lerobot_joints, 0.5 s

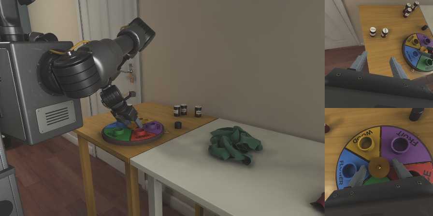R joints 110 -7 -131 132 -71 -38 49, 467 -100 861, 60 0 -80, 0 -100 0, 76. L joints 127 56 -121 129 -45 -8 -54, 529 253 1026, 53 -37 -76, -58 -82 0, 65. Torso joints 674. Camera -319 -765 1237, 81 51 -28, 53 -85 -2
{"right_j1.pos": 109.7, "right_j2.pos": -7.0, "right_j3.pos": -131.4, "right_j4.pos": 131.9, "right_j5.pos": -71.3, "right_j6.pos": -38.4, "right_j7.pos": 48.9, "right_grip.pos": 69, "left_j1.pos": 127.0, "left_j2.pos": 56.1, "left_j3.pos": -121.3, "left_j4.pos": 128.7, "left_j5.pos": -45.1, "left_j6.pos": -7.8, "left_j7.pos": -54.0, "left_grip.pos": 59, "t1.pos": 673.6}

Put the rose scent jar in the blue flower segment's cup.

{"right_j1.pos": 113.6, "right_j2.pos": -3.6, "right_j3.pos": -124.8, "right_j4.pos": 127.0, "right_j5.pos": -68.1, "right_j6.pos": -33.5, "right_j7.pos": 34.6, "right_grip.pos": 50, "left_j1.pos": 126.9, "left_j2.pos": 56.0, "left_j3.pos": -121.3, "left_j4.pos": 128.5, "left_j5.pos": -45.0, "left_j6.pos": -7.7, "left_j7.pos": -54.0, "left_grip.pos": 59, "t1.pos": 673.5}
